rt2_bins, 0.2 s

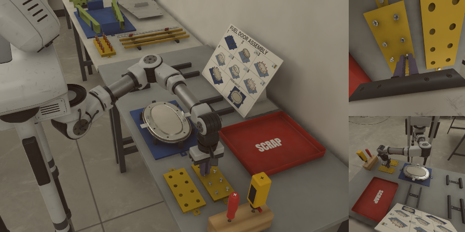R 636 -249 886, 0 0 -100, -100 2 0, 10. Base. Camera 191 -951 1788, 33 71 -62, 91 -41 1

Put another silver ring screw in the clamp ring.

0 127 130 151 128 128 128 241 128 128 128
